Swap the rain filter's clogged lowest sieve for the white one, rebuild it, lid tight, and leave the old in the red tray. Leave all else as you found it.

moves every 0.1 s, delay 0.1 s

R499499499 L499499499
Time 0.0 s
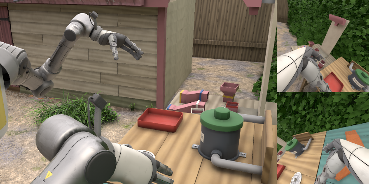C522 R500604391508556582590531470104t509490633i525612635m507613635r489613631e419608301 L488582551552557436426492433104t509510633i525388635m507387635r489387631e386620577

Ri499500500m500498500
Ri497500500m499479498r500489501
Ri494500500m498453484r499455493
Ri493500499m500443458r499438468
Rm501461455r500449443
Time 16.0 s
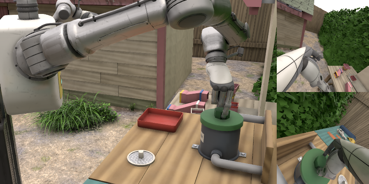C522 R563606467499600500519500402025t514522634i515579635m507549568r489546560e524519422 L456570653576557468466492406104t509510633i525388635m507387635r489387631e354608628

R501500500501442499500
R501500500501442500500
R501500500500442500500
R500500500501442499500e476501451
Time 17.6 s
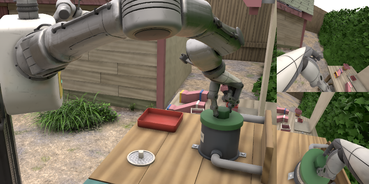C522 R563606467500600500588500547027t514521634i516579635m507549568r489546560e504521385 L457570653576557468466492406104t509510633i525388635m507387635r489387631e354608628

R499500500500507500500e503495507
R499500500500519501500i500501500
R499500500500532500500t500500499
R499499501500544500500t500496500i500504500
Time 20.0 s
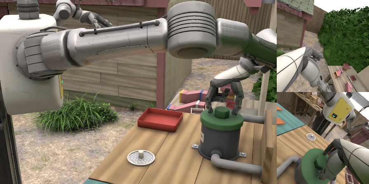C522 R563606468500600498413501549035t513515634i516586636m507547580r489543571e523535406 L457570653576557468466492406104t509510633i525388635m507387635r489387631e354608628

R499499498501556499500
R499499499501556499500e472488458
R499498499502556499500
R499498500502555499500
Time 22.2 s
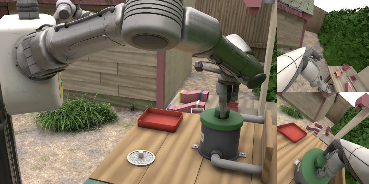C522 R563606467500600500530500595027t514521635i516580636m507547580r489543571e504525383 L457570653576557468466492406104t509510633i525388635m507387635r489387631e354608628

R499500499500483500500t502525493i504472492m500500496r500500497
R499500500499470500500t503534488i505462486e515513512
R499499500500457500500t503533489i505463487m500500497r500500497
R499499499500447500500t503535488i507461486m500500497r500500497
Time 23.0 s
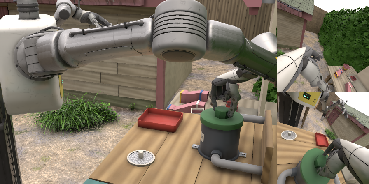C522 R563606467500600501420500560024t514523634i515579635m507547572r489544564e522535403 L457570653576557468466492406104t509510633i525388635m507387635r489387631e354608628

R499499499499442500500t503535488m500500497r500501497
R499499499498442500500t503535488m500501497r500501498e514496548
R499499499498442499500t502535488
R499499498498443499500t502535488m500501499r500502499
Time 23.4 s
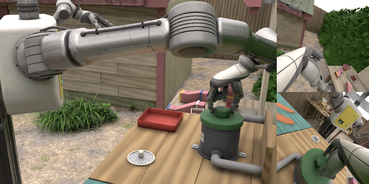C522 R563605468500600501400500491024t514523634i515579635m507548569r489545561e528534421 L457570653576557468466492406104t509510633i525388635m507387635r489387631e354608628

R499499498499443499500t502535488
R500499498499442499500t502536488e496473521
R500498498499442499500t502536488
R500498498499442499500t502536488e492472507
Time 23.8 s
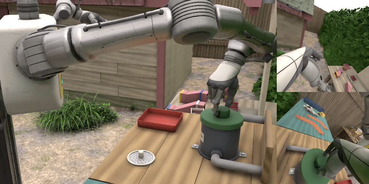C522 R563605468500600501439500421025t514523634i515579635m507548568r489547560e527525428 L457570653576557468466492406104t509510633i525388635m507387635r489387631e354608628

R500499499499442499500t502536488
R500499499500442499500t502536488
R500499499500443500500t502536488
R500499499500443500500t502536488
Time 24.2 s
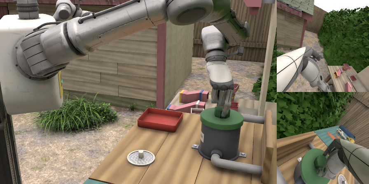C522 R563605467500600500528500404025t514523634i515579635m507548568r489547560e523517423 L456570653576557468466492406104t509510633i525388635m507387635r489387631e354608628

R500499499500443500500t501536488
R500499499501443500500t501536488
R500499499501443500500t501536488
R500498499500446500500t501536488
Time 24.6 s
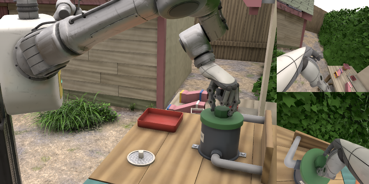C522 R563605467500600500590500457025t514522634i515578635m507548568r489547560e515514405 L457570653576557468466492406104t509510633i525388635m507387635r489387631e354608628

R499497499500466499500t501536488
R499496499t501536488
R499497500501498500500t501536488
Rt500536488
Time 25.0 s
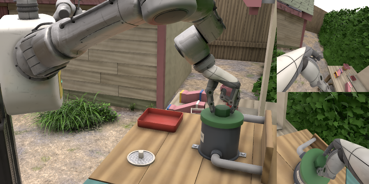C522 R563604467501600499599499486025t514522634i516578635m507548568r489547560e510515397 L457570653576557468466492406104t509510633i525388635m507387635r489387631e354608628

Rt500536488
Rt500536488
R499497498500501500500t500536488
R498486498500502500500t500536488
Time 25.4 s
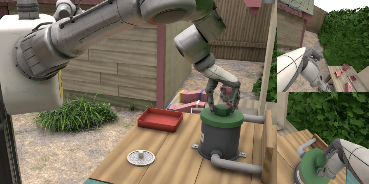C522 R563604467500600500599500486025t514522634i516578635m507548568r489547560e510515397 L457570653576557468466492406104t509510633i525388635m507387635r489387631e354608628

R494474496500504500500t500536488e491488497
R480471488500507500500t500536488e485487489
R464476479500510500500t500536488e480489482
R454486473500510500500t500536488e478493477
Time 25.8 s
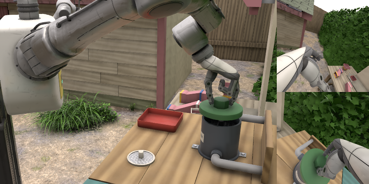C522 R555594463501600500597499476025t514522634i516578635m507548568r489547560e504510392 L457570653576557468466492406104t509510633i525388635m507387635r489387631e354608628

R451496470500510500500t500536488e479498476
R451504470500510501500t500536488e481502477
R453512472499511501500t500536488e487504483
R464527478499512501500t500536488e502507498
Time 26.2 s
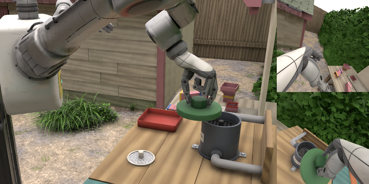C522 R535595452501600501593499463025t514522634i516578635m507548568r489547560e495511383 L456570653576557468466492406104t509510633i525388635m507387635r489387631e354608628

R476543486499512501500t500536488e520510513
R489553493499511501500t499536488e533515525
R496556497500510501500t499536488e537520532
R498554499500509501500t499536488
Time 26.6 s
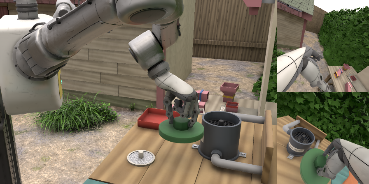C522 R529612449501600500586499450025t514522634i516578635m507548568r489547560e507517391 L457570653576557468466492406104t509510633i525388635m507387635r489387631e354608628

R498549499500508500500t499536488
R499536499500505500500t499536488
R499523499500503500500t499536488
R499510499t499536488
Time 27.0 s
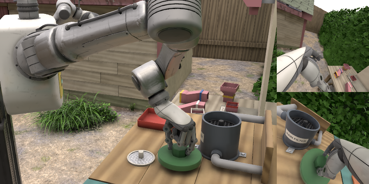C522 R529631449500600500581500441025t514522634i516578635m507548568r489547560e517526399 L457570653576557468466492406104t509510633i525388635m507387635r489387631e354608628

Rt499536488
Rt499536488
Rt499536488
Rt499528492i505470491
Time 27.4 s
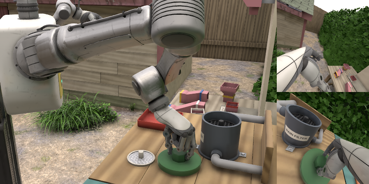C522 R529632449500600500581500441025t514522634i516578635m507548568r489547560e517527399 L456570653576557468466492406104t509510633i525388635m507387635r489387631e354608628

R500500499t499510498i501490498
Rt500499500i499500500
R499501499i499501500
hold
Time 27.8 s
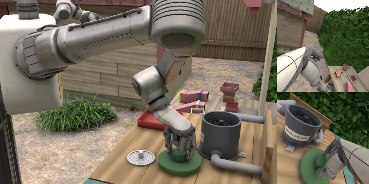C522 R529633449500600500581500441029t514520634i516580635m507548568r489547560e517527399 L457570653576557468466492406104t509510633i525388635m507387635r489387631e354608628

Rt500500499i500501500
R499496499t500498500i500502500
R499487499500502500500t499494500i500506500m500499503r500499503
R500476499500505500500t499495500m500499507r500497506
